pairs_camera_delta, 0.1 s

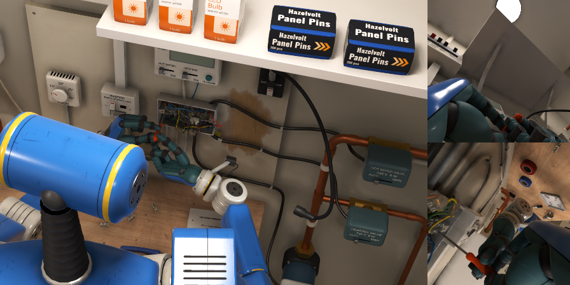R -134 -9 1692, -47 -81 -36, -82 24 52, 0, tips 15 37 124, 16 56 126, 6 45 63. L -138 -29 1705, 100 2 -7, 4 71 70, 0, tips 16 -35 124, 16 -56 125, 6 -45 63. Camera 1515, 6 -70 -71

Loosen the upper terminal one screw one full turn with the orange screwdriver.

R: position x=+1 y=-2 z=+5 rotation rx=-0.2 ry=+0.1 rz=+0.2 thumb thumb_x=+5 thumb_y=+35 thumb_z=-19 index index_x=+7 index_y=-33 index_z=-19 middle middle_x=+0 middle_y=+0 middle_z=-1 | L: position x=+0 y=+0 z=+2 rotation rx=-0.2 ry=-0.2 rz=+0.0 grip=+3 thumb thumb_x=+0 thumb_y=+2 thumb_z=+0 index index_x=+0 index_y=-3 index_z=+0
